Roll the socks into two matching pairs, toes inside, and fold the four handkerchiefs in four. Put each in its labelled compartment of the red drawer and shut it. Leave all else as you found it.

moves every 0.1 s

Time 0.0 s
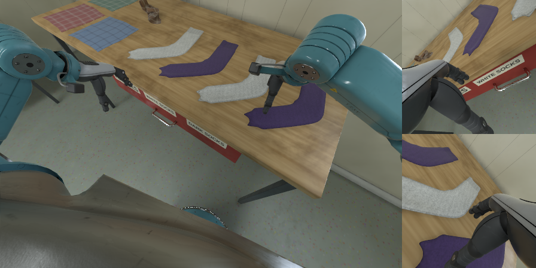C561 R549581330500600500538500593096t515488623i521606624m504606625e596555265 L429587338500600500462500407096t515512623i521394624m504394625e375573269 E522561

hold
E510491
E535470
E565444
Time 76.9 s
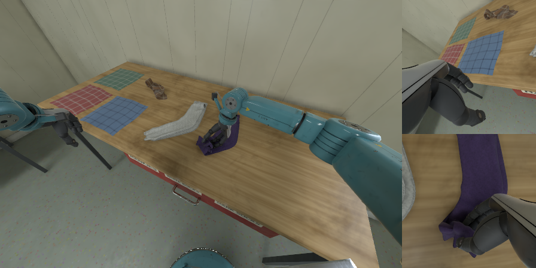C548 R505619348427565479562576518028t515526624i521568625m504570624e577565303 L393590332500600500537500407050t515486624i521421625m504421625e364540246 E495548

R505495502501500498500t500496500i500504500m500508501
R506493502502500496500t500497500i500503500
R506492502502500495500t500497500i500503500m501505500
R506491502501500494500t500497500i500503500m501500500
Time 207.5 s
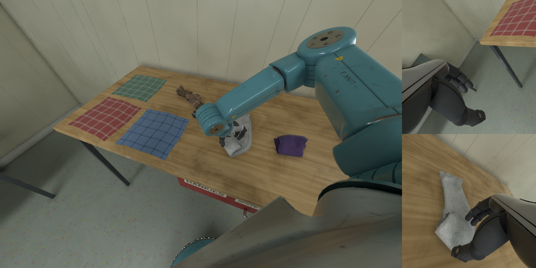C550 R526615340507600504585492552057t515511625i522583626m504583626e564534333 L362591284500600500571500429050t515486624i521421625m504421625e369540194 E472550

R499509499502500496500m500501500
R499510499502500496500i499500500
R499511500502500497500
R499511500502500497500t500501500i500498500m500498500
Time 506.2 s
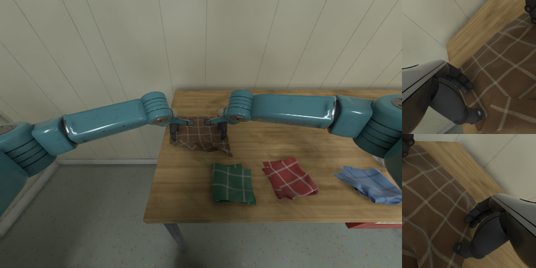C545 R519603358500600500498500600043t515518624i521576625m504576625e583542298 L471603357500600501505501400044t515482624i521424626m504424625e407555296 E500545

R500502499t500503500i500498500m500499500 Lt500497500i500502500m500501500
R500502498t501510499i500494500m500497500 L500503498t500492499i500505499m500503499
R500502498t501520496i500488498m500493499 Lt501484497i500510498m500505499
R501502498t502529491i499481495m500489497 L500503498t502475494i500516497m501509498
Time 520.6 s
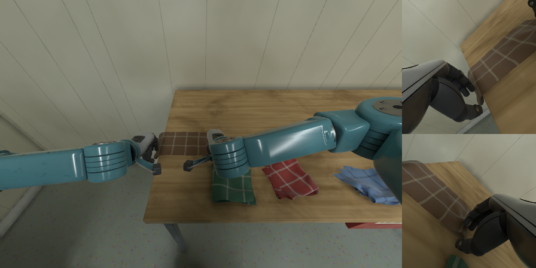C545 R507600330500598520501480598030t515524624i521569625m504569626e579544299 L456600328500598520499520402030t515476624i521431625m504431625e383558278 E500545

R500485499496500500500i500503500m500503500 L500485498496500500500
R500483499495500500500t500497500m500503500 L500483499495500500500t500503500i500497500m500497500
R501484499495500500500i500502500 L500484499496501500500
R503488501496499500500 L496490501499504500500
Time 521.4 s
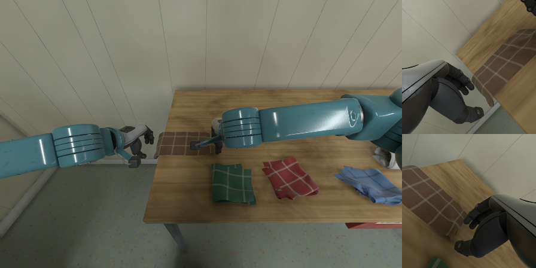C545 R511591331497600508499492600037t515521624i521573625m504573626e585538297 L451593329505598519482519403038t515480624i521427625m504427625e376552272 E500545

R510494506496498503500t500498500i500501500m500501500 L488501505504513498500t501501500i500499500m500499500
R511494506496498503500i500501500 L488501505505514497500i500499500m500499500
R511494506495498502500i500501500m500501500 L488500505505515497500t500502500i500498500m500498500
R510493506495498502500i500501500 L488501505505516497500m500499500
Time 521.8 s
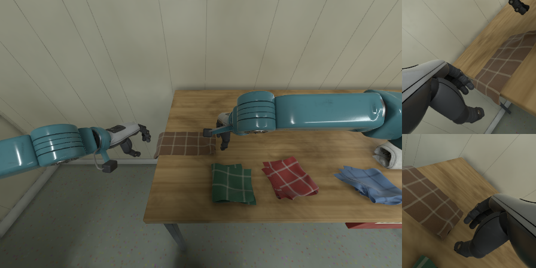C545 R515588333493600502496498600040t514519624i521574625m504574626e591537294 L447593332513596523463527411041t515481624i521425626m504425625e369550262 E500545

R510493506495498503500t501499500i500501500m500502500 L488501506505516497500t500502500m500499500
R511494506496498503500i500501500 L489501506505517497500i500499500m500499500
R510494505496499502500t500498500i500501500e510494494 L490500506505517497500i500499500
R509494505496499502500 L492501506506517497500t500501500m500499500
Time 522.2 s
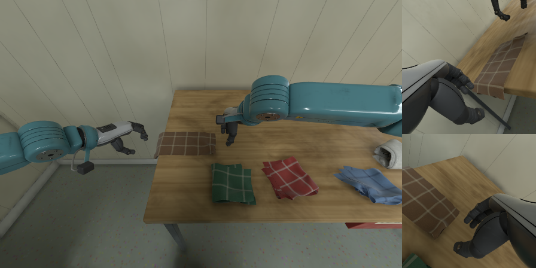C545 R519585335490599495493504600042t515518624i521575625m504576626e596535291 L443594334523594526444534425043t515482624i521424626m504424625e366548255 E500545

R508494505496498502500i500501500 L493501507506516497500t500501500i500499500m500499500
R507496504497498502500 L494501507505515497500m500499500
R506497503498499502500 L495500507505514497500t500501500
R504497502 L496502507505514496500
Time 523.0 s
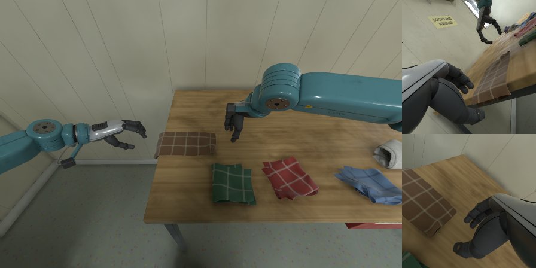C545 R522583337487599490491509599043t515517624i521576625m504576626e599535289 L440596340551583523428556460045t515483624i521423626m504423626e368556257 E500545

L498509508505513489500
L498510508504513489500e519530516
L499511507504513490500e522531517
L499512506504512491500e525528519
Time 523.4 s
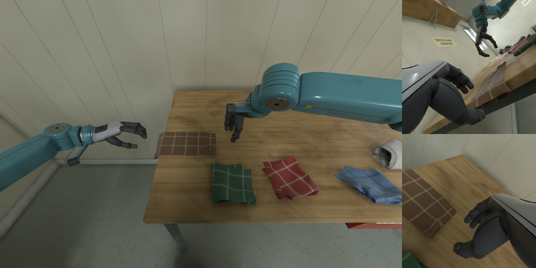C545 R522583337487599490491509599043t515517624i521576625m504576626e599534289 L440600343568572517432570478045t515483624i521423626m504423626e376568264 E500545

L499512506504511491500e528523521
L500512506503511492500e530519523
L501512506503510493500e532515526
L501511506502509493500e534509527
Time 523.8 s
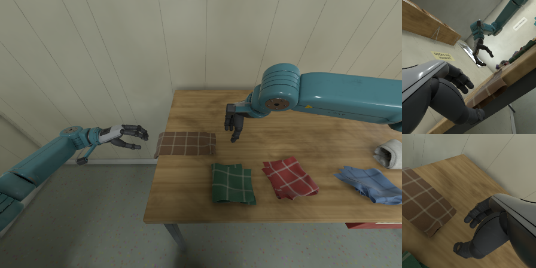C545 R522583337487599490491509599043t515517624i521576625m504576626e599535289 L440604345578562509439579491045t515483624i521423626m504423626e389577273 E500545

L501510505502509494500e537502530
L502507503502507496500e531498526
Le516497513
L500500500500501500500
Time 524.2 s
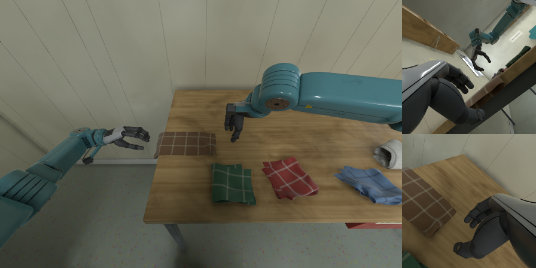C545 R522583337487599490491509599043t515517624i521576625m504576626e599535289 L441606346582557504443582498045t515483624i521423626m504423626e401577283 E500545

hold
hold
hold
R490501499497498504500
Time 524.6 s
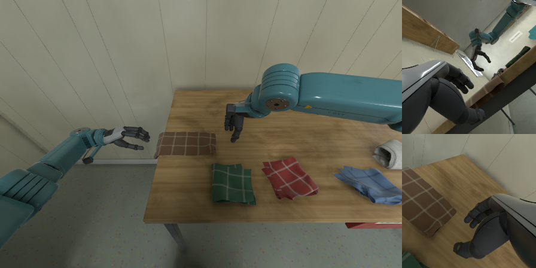C545 R522584337487599490491509599043t515517624i521576625m504576626e599535289 L441606346582557503443582498045t515483624i521423626m504423626e401577283 E500545

R479501498494497508500
R472502499492496510500
R469503499491495511500
R468504500490494513500
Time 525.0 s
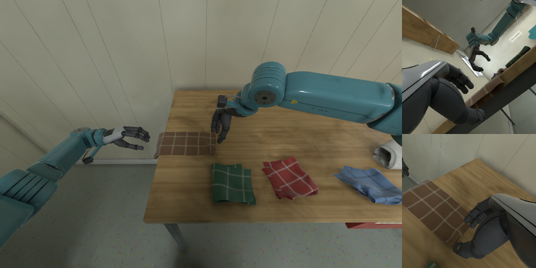C545 R509584336473593476482519596044t515517624i521576625m504576626e594538292 L440606346582557503443582498045t515483624i521423626m504423626e401577283 E500545

R468506502490494514500
R469508503490494514500
R470510504490494513500
R472511505491495512500
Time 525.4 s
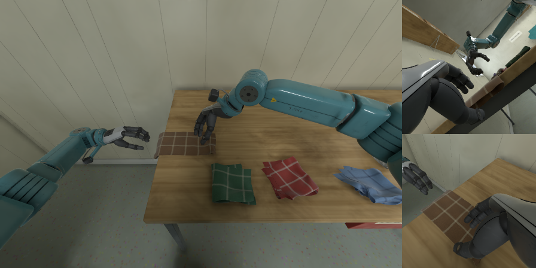C545 R495588337459582460469529591044t515517624i521576625m504576626e587545296 L440606346582557503443582498045t515483624i521423626m504423626e401577283 E500545

R475513505493496511500
R479521505496497506500
R483526505498499502500
R490520503
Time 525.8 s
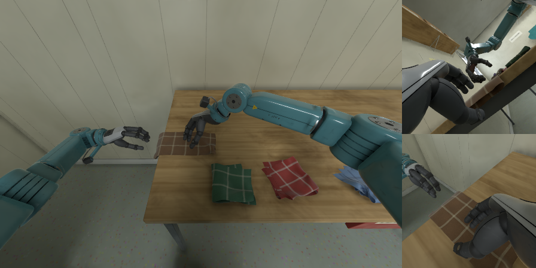C545 R487596338454576453463531587044t515517624i521576625m504576626e579553298 L441606346582557503443582497045t515483624i521423626m504423626e401577283 E500545

R497511501
R500506500
R500505500
R500505500
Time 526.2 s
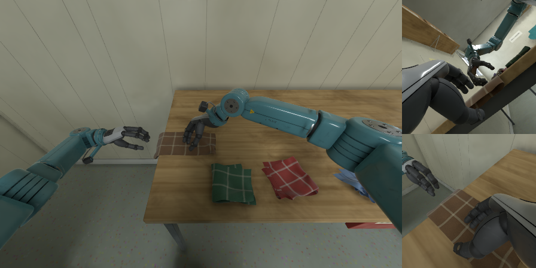C545 R486599339454576454463531588044t515517624i521576625m504576626e578555298 L440606346582557503443582498045t515483624i521423626m504423626e401577283 E500545

R500505500
hold
hold
R501500500m500501500
R503500500
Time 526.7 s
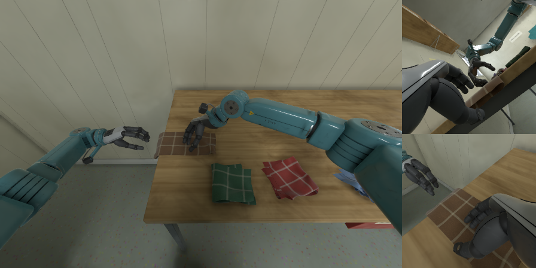C545 R486600339454576454463531588043t515517624i521576625m504576626e578555298 L440606346582557503443582498045t515483624i521423626m504423626e401577283 E500545

R504500500
R503501500
R503501499
R504500499
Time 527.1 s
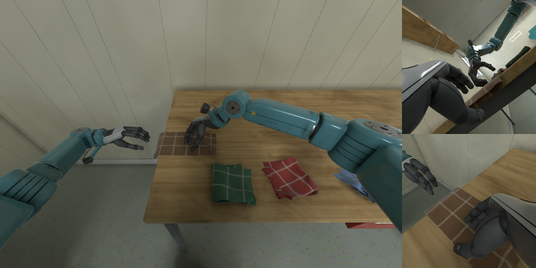C545 R488600339454576454463531588044t515517624i521576625m504576625e579555297 L441606346582557503443582498045t515483624i521423626m504423626e401577283 E500545

R504500500
R503500501
Rm500501499
R501500500
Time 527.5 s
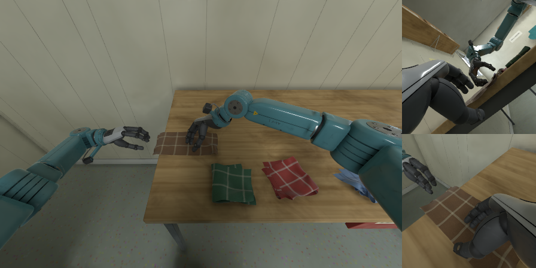C545 R489600339454576454463531588044t515517624i521576625m504576625e580555297 L441606346582557503443582498045t515483624i521423626m504423626e401577283 E500545

hold
Rm500500501
L501500500
L504501500
L508501501t500499500m500501500
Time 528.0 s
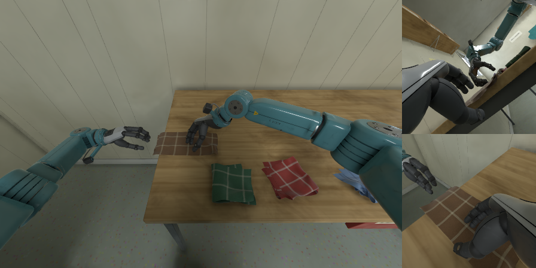C545 R489600339454576454463531588044t515517624i521576625m504577625e580555297 L441606346582557503443582498045t515483624i521423626m504423626e401578283 E500545

L511501501
Rm500499500 L513501501i500501500
L514501500
L515500501
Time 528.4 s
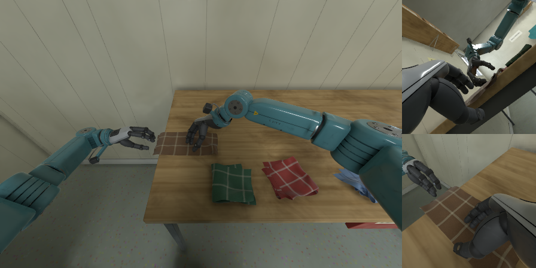C545 R489600339454576454463531588044t515517624i521576625m504576625e580555297 L447607346582557503443582498044t515483624i521424626m504424626e401579282 E500545

L515500501t500499500i500501500m500501500
L515500500
L514500500t500495499i500503499m500502499
Rm500501500 L513499500t500499500i500501500m500501500
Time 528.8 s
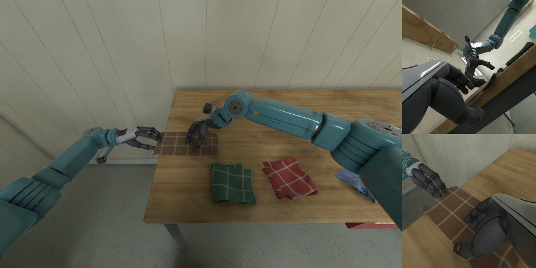C545 R489600339454576454463531588044t515517624i521576625m504576625e580555297 L453607347582557503443582498041t515481624i521425625m504425625e402581281 E500545

L512499500
L510499500
L506499500
hold
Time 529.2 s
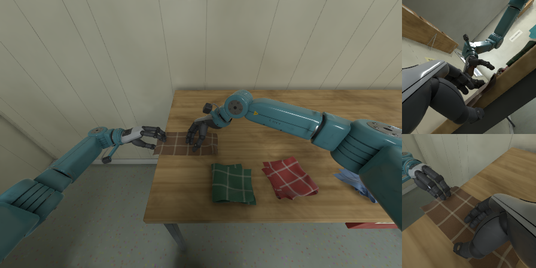C545 R489600339454576454463531588044t515517624i521576625m504576625e580555297 L457606346582557503443582498041t515481624i521425625m504425625e403583280 E500545

hold
Lt500497500i500502500m500502500
Lt501494499i500504499m500502499
Lt500498500i500502500m500502500
Lt500494499i500504499m500503499
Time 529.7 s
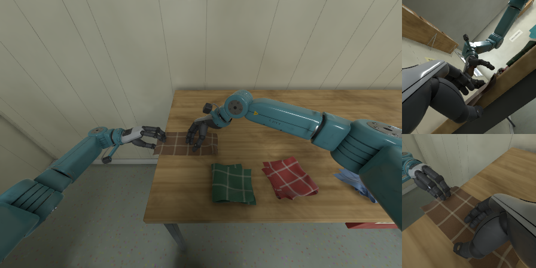C545 R489600339454576454463531588044t515517624i521576625m504576625e580555297 L457606346582557504443582498035t515478624i521428625m504427625e403583280 E500545

Lt501488498i499508499m500505499
L499500500t500500501i500501500m500501500
Rm499500500 Lt500493499i500505500m500503500
Lt499506501i500497501m500499501
L500499500t500502501i500500501m500501501
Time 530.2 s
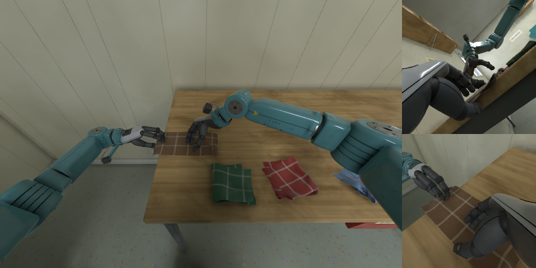C545 R489600339454576454463531588044t515517624i521576625m504576625e580555297 L457606346582557504443582498023t515471623i521434625m504431625e403583280 E500545

Lm500501501
Lm500502500
Rm500500499 Lt500498500i500503500m500503500
L499500500t500495499i500504499m500502499
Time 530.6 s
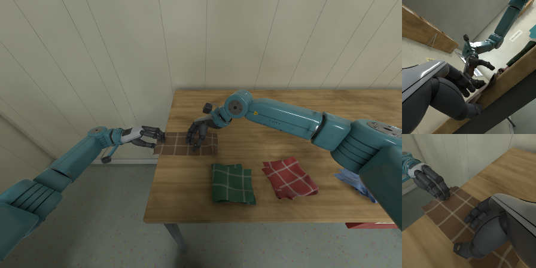C545 R489600339454576454463531588044t515517624i521576625m504576625e580555297 L457606346582557504443582498025t515473625i521434626m504433625e402583280 E500545

Lt500490498i500507498m500503499
Rm500500501 Lt500499500i500501500m500501500
L500499500t501492498i500505499m500503499
Lt500502501i500499501m500501501
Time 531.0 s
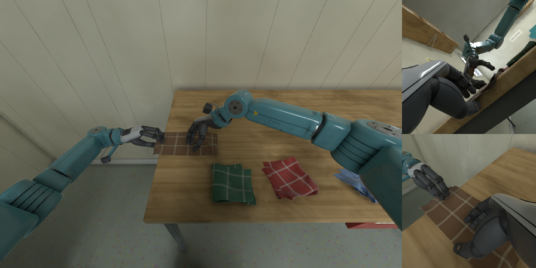C545 R489600339454576454463531588044t515517624i521576625m504576625e580555297 L456606346582557504443582498014t516466623i521439625m504436625e402583280 E500545

Rm501500500 Lt500497500i500502500m500501500
Lt501489497i500507498m500504499
Lt500501500i500499500m500501500
L499500500t501490497i500506498m500504499
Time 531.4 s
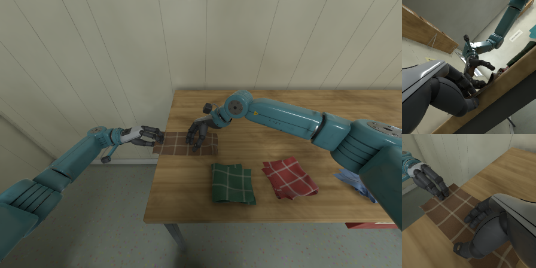C545 R489600339454576454463531588044t515517624i521576625m505576625e580555297 L456606346582557504443582498008t516462623i521441624m504438625e402583280 E500545

L499499500t502480491i499513495m500508497
Lt504469484i499521490m500511495
Lt503475487i499519492
Lt503479489i500518493m501506498
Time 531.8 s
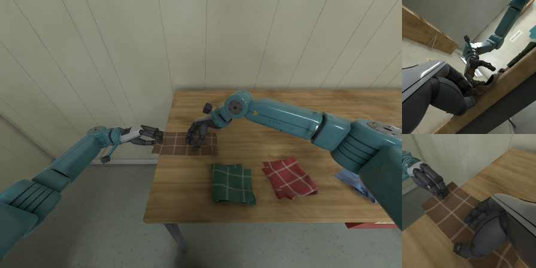C545 R489600339454576454463531588044t515517624i521576625m505576625e580555297 L456605347582557504443582498000t516456621i521442624m504443622e402582280 E500545

Lt504475487i500521491m501507498
Lm501508497
L499501500t503473486i498522490m500509497
Lt502473485i495522490
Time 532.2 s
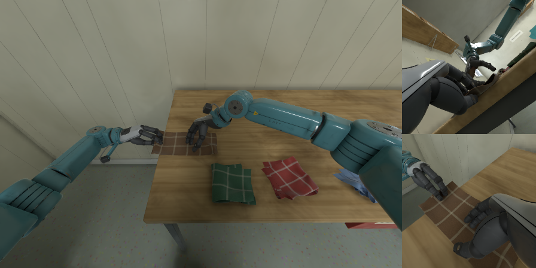C545 R489600339454576454463531588044t515517624i521576625m505576625e580555297 L456605347582557504443582498000t516455621i523443625m504444624e402582280 E500545

Lt503473485i495523489m500510496
Rm499500500 Lt505473485i498524489
hold
Lt505472484i498524488
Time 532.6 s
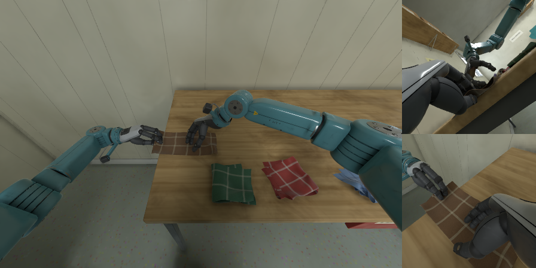C545 R489600339454576454463531588044t515517624i521576625m504576625e580555297 L456605347582557504443582498000t516455621i522443625m504444624e402582280 E500545

Li497524488m500510495
Rm500501500
R500501500
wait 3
L500500500500500501500
L502493500500500503500
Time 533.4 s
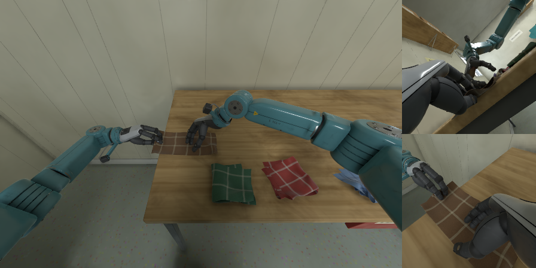C545 R489600338454576454463531588044t515517624i521576625m504576625e580555297 L456605347581558504442582498000t515455621i522443625m503445624e402582280 E500545

L504485500499500506500
L506479500499500508500
L507477500500500509500
Rm500501501 L507479500500500510500
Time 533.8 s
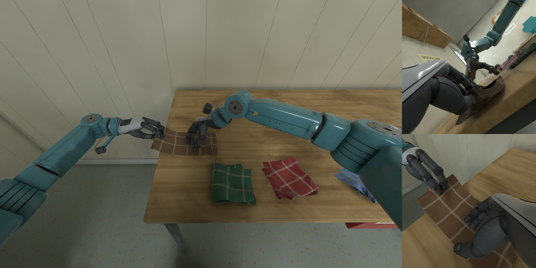C545 R489600338454576454463531588044t515517624i521576625m504576625e580555297 L458597346574568503433574497000t515455621i522444625m503445623e397579279 E500545

L508481500499500510500
L509483501499500510500e491484504
L509485501500500511500
L510487500500500512500
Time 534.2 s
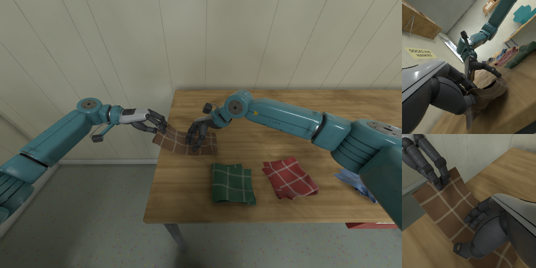C545 R489600338454576454463531588044t515517624i521576625m504576626e580555297 L462590346562579503421562497000t515455621i522444625m503445623e393573280 E500545

L510488500499500512500
L511489500499500512500
L511490500499500512500
Rm499502500 L511491500500500513500
